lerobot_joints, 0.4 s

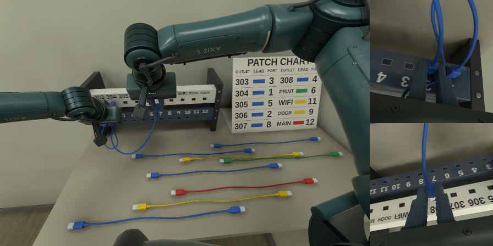R joints 117 22 -104 103 -98 82 -88, 508 -63 200, 51 -11 -85, 21 98 0, 13. L joints 106 28 -117 94 -115 49 -112, 606 92 95, 62 -14 -77, 23 97 0, 13. Torso joints 441. Base. Head -17 39. Camera 108 -25 445, 74 -23 -63, -30 -95 0
{"right_j1.pos": 116.7, "right_j2.pos": 22.0, "right_j3.pos": -103.5, "right_j4.pos": 102.7, "right_j5.pos": -97.8, "right_j6.pos": 82.2, "right_j7.pos": -87.6, "right_grip.pos": 12, "left_j1.pos": 106.3, "left_j2.pos": 28.0, "left_j3.pos": -117.0, "left_j4.pos": 94.5, "left_j5.pos": -115.2, "left_j6.pos": 48.6, "left_j7.pos": -111.9, "left_grip.pos": 12, "t1.pos": 440.8, "forward.pos": 0.0, "left.pos": 0.0, "turn_left.pos": 0.0, "pan.pos": -17.3, "tilt.pos": 39.0}

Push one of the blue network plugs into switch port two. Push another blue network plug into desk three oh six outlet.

{"right_j1.pos": 116.7, "right_j2.pos": 22.0, "right_j3.pos": -103.5, "right_j4.pos": 102.7, "right_j5.pos": -97.8, "right_j6.pos": 82.2, "right_j7.pos": -87.6, "right_grip.pos": 6, "left_j1.pos": 106.4, "left_j2.pos": 29.2, "left_j3.pos": -117.1, "left_j4.pos": 96.5, "left_j5.pos": -117.5, "left_j6.pos": 48.4, "left_j7.pos": -110.3, "left_grip.pos": 6, "t1.pos": 440.8, "forward.pos": 0.5, "left.pos": -0.2, "turn_left.pos": -0.1, "pan.pos": -17.2, "tilt.pos": 39.0}
